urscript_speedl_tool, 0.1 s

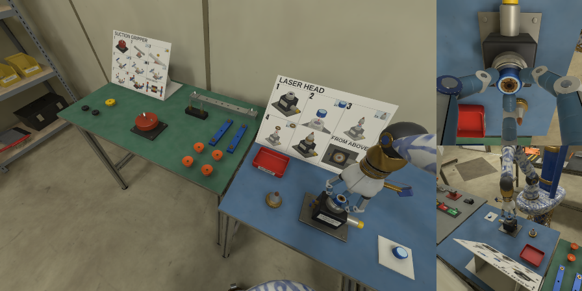R 366 534 263, -1 100 0, -84 0 -54, 29, tips 0 -22 146, 19 11 146, -20 11 147. Base. Camera 668, 0 75 66, 100 0 0

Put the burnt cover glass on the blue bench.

speedl(in_tool([0.000, 0.000, 0.000, 0.00, 0.00, 0.00]), a=5)
rq_move(234)
set_thumb([0.000, 0.062, -0.033])
set_index([-0.077, -0.039, -0.053])
set_middle([0.069, -0.039, -0.051])
set_base([0.000, 0.000, 0.00])
